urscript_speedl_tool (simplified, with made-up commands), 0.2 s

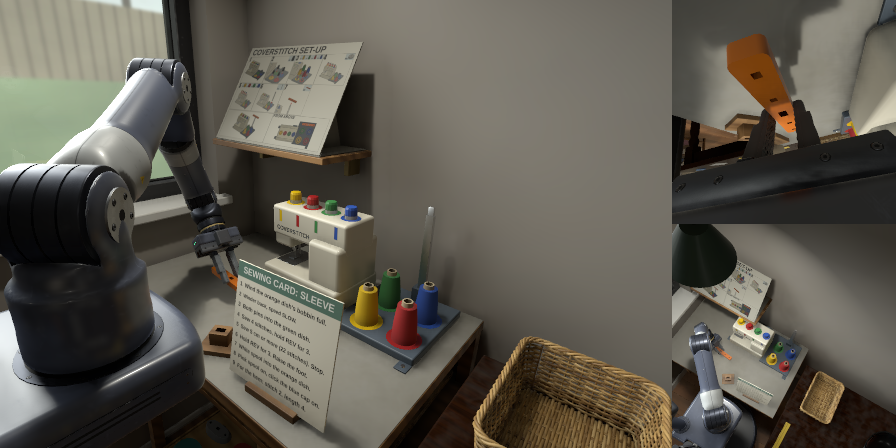R -247 450 846, 43 78 -45, 72 1 70, 24. Base. Camera 520, 1 33 94, 100 -4 0

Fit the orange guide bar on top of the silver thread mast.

speedl(in_tool([-0.202, 0.072, -0.045, -0.05, 0.17, -0.16]), a=5)
rq_move(214)
set_base([0.000, 0.000, 0.00])
